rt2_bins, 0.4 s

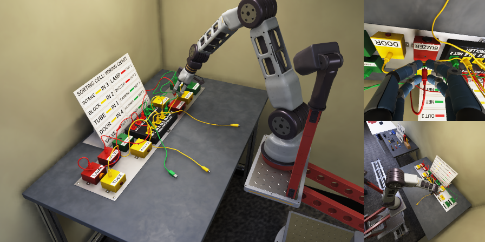R 869 -175 117, 44 5 -90, -13 99 -1, 4, tips 18 -10 147, 18 10 147, -18 12 147, -18 -12 147. Base. Camera 270 1028 930, 35 -72 -60, -91 -42 -2

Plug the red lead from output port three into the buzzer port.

0 128 128 125 128 128 128 246 128 128 128 128 128 128 128 127 127 128 129 127 128 128 128
